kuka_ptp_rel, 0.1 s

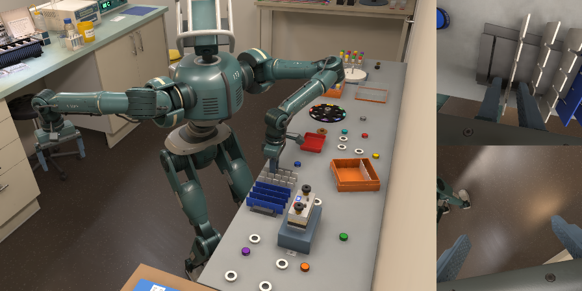R joints 121 27 69 110 62 86 40, 57 -590 192, 0 0 -100, 0 -100 0, 110. L joints 103 22 -107 112 97 -74 118, 368 38 40, -1 0 -100, 51 -86 0, 22. Torso joints 343. Base. Camera 1226 -757 915, -70 46 -55, 57 82 -5

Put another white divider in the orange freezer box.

L: GRIP(0.0)
